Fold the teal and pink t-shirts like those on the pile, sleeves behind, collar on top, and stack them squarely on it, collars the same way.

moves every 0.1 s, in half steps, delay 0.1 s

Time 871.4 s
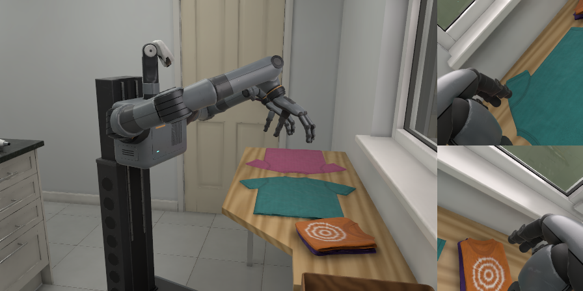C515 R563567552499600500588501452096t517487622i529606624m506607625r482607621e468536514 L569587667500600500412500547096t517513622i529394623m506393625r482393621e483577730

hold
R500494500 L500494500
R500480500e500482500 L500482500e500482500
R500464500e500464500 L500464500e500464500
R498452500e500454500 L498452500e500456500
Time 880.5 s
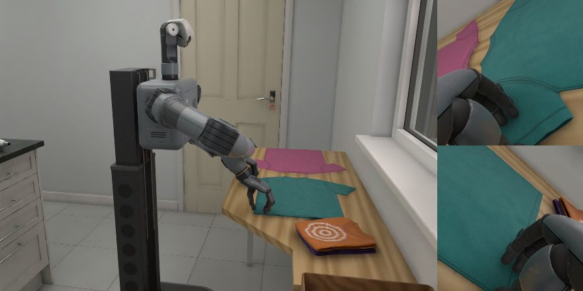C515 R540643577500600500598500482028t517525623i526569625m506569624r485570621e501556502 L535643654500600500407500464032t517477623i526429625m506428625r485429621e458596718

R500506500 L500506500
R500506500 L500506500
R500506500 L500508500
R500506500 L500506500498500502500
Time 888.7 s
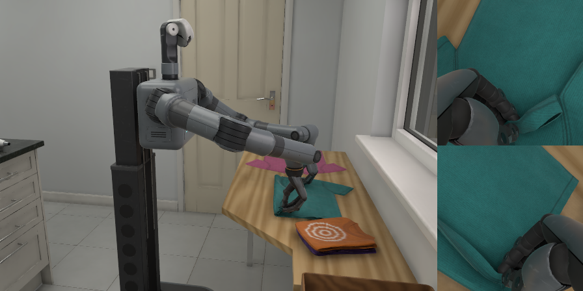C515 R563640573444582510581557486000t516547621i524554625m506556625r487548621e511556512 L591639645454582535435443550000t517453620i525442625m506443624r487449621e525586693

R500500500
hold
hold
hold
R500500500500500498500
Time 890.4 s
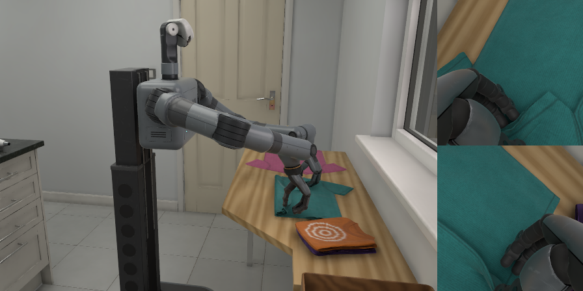C515 R569640572460592506590540485023t517527623i525566624m506567624r486567621e510554510 L597639642467591525427459555024t517474623i525432624m506432624r486432621e522587695

R521496494498500486500i500502500r500502500 L518494487490500490500t500503500i500498500m500498500r500498500
R521492494497500484500 L518492489490500488500
R522486496497500484500 L519488493490500488500t500502500i500498500m500498500r500498500
R522482496497500484500 L519484493490500488500
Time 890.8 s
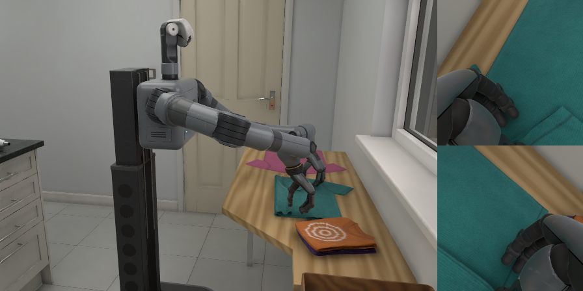C515 R574638571471596505594530484027t517525623i526569624m506569624r485569621e510552510 L602638639476595518424470558029t517476623i526430624m506430624r485430621e521588695

R520482499497500484500 L517482495490500488500
R512488500498500490500 L510488498494500491500
hold
R500500498
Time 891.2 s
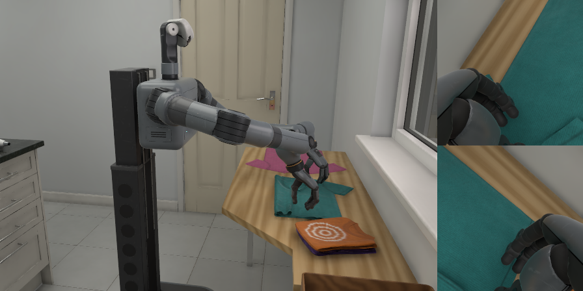C515 R577635571479598503596521484028t517525623i526569624m506569624r485569621e510550509 L605635638483598513422479559031t517477623i526429624m506429624r485429621e520589696

L500500498
hold
hold
R510494498499500496500 L512494498498500498500
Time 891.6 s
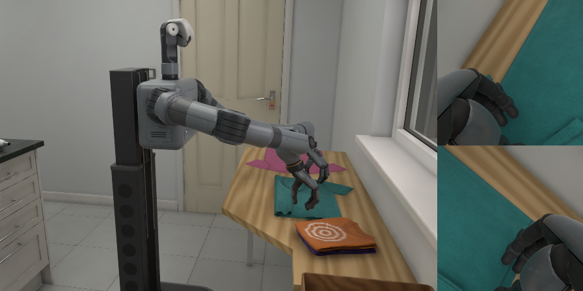C515 R577635571479598503596521484028t517525623i526569624m506569624r485569621e510550509 L605635638483598513422479559031t517477623i526429624m506429624r485429621e520589696

R521490494499500494500 L524488496495500495500
R529488493499502492500 L534486494495500493500
R535490494498502490500 L542488495492502491500
R543492492498500488500 L550490493492502491500
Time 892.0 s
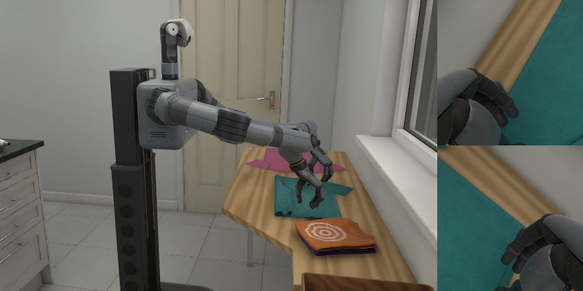C515 R583634570484599503597516483028t517525623i526569624m506569624r485569621e510550510 L611633637487599510422484560031t517477623i526429624m506429624r485429621e522588694

R547494492498500488500 L554494493492502491500
R551496489498500488500 L556496492492502491500
R553500489498500488500 L558500494494502491500
R551508491498500490500 L557508492494502491500
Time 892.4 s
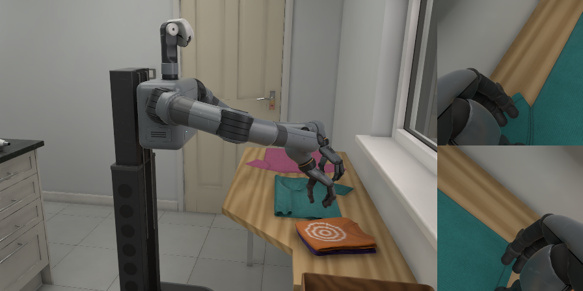C515 R594633568493600501598507483028t517525623i526569624m506569624r485569621e512550513 L623631636493600505422492562031t517477623i526429624m506429624r485429621e527585689

R549514491499500492500 L556516492495504493500
R543520492499500492500 L550522495495504495500
R539524493499500494500 L544524496497502494500
R532522495499500496500 L536524496499502494500
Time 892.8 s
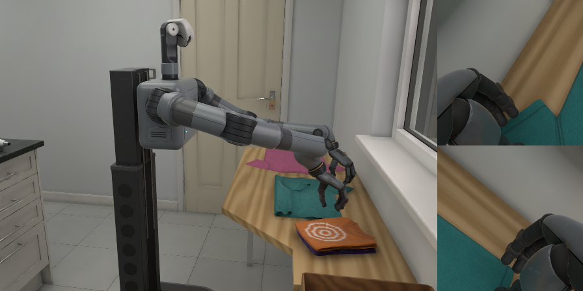C515 R604636566498600500598502483028t517525623i526569624m506569624r485569621e515553518 L635635634498600501424498565031t517477623i526429624m506429624r485429621e533581679

R524516496499500496500 L528518497
R514508498 L514510500500500498500
R504502499
L500500502
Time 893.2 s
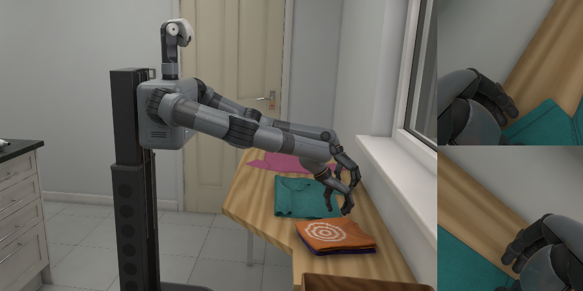C515 R609639565500600500599500483028t517525623i526569624m506569624r485569621e517556522 L640639634499600500424499565031t517477623i526429624m506429624r485429621e537577670

hold
R500500500
hold
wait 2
L500498498
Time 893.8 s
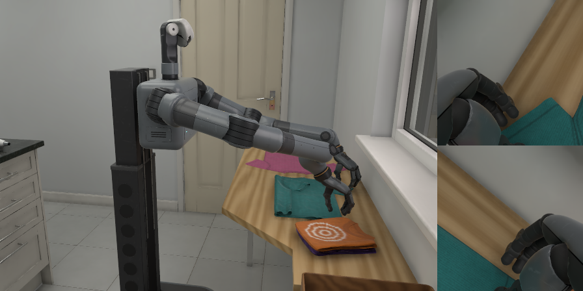C515 R609639565500600500599500483028t517525623i526569624m506569624r485569621e517557522 L640639634500600500424500565031t517477623i526429624m506429624r485429621e537576670

hold
hold
hold
R498506498 L500506498
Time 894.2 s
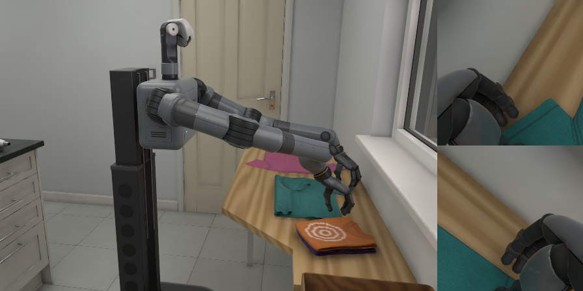C515 R609639565500600500599500483028t517525623i526569624m506569624r485569621e517557522 L640638634500600500424500565031t517477623i526429624m506429624r485429621e537576669

R498512498 L502514498
R498516498 L504516499
R500516498 L504514499
R500510500 L502510500
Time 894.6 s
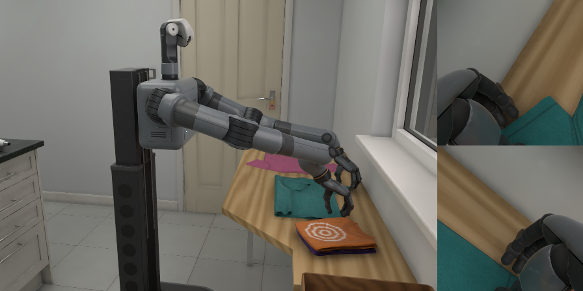C515 R609642565500600500598500483028t517525623i526569624m506569624r485569621e517558522 L641641633500600500424500565031t517477623i526429624m506429624r485429621e538575667

hold
hold
L498500502
R500500502
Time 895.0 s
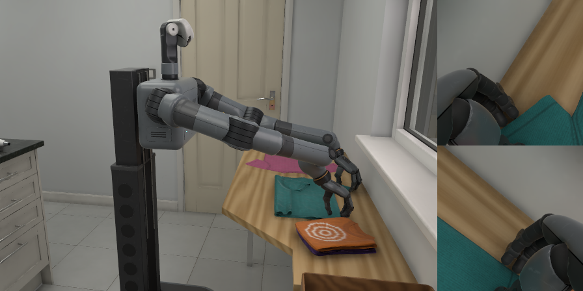C515 R609643565500600500598500483028t517525623i526569624m506569624r485569621e517558523 L641642633500600500424500565031t517477623i526429624m506429624r485429621e538574665

hold
hold
R500502500 L500502500
R498504500 L500504500
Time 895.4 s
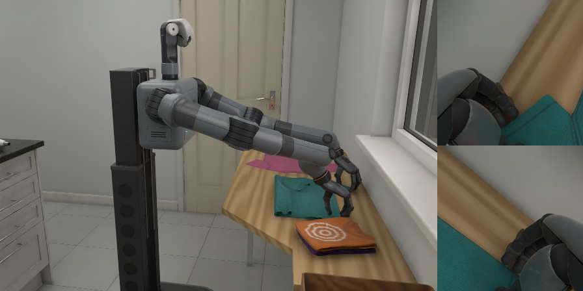C515 R609643565500600500599500483028t517525623i526569624m506569624r485569621e517558523 L641642634500600500424500565031t517477623i526429624m506429624r485429621e538575665

R498506498 L500506500
R500508498 L498508500
R502508500
R502508502 L500508500
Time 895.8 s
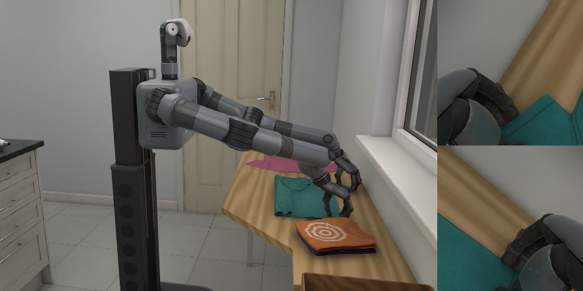C515 R608644565500600500599500483028t517525623i526569624m506569624r485569621e517559523 L641642634500600500424500565031t517477623i526429624m506429624r485429621e539574664

R500508500
R500508500
Rt500500501
Lt500501501
R500510500
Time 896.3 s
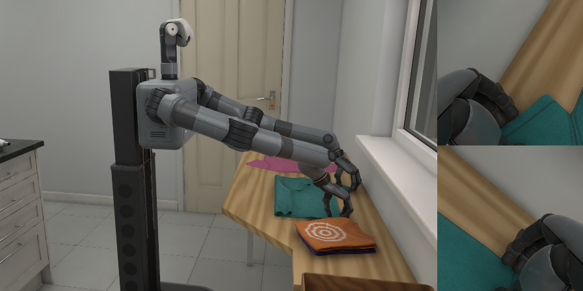C515 R609644565500600500599500483028t516525623i526569624m506569624r485569621e517559524 L641642634500600500424500565031t517477623i526429624m506429624r485429621e539574663

hold
Rt501499500 L500510500
R502510498500500500500 Lt501502500
hold
Rt501500500r500499500 Lt501500500r500501500
R498510500t501505499i500498500m500499500r500495500 Lt501495499i500502500r500505500
